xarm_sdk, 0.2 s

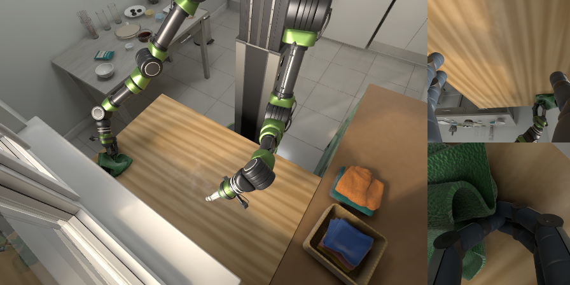R 683 -437 814, 19 3 -98, -74 -65 -16, 0, tips 0 -2 140, 12 4 144, -12 3 143. L 582 220 1014, -14 -38 -91, 94 -35 0, 126, tips 0 72 146, 12 -71 147, -12 -71 147. Base. Camera 820 407 1833, -40 -35 -85, -57 82 -7
right.set_servo_cartesian([683.0, -436.8, 814.3, -170.6, -5.9, -49.8])
right.set_gripper_position(0)
right.move_thumb(0.0, -1.5, 140.3)
right.move_index(11.5, 3.6, 143.6)
right.move_middle(-11.5, 3.4, 143.1)
left.set_servo_cartesian([581.9, 219.8, 1013.8, 179.7, 23.9, 69.5])
left.set_gripper_position(848)
left.move_thumb(0.0, 72.0, 145.6)
left.move_index(11.5, -70.8, 146.6)
left.move_middle(-11.5, -70.9, 146.8)
base.move(0.0, 0.0, 0.0)

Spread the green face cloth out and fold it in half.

right.set_servo_cartesian([682.9, -436.2, 812.7, -170.6, -5.9, -49.8])
right.move_thumb(0.0, 8.7, 135.1)
right.move_index(11.5, -6.3, 139.4)
right.move_middle(-11.5, -6.6, 139.1)
left.set_servo_cartesian([582.3, 219.6, 1013.6, 179.8, 23.9, 69.5])
left.set_gripper_position(845)
left.move_index(11.5, -70.3, 146.7)
left.move_middle(-11.5, -70.4, 146.9)
base.move(0.1, 0.0, 0.0)
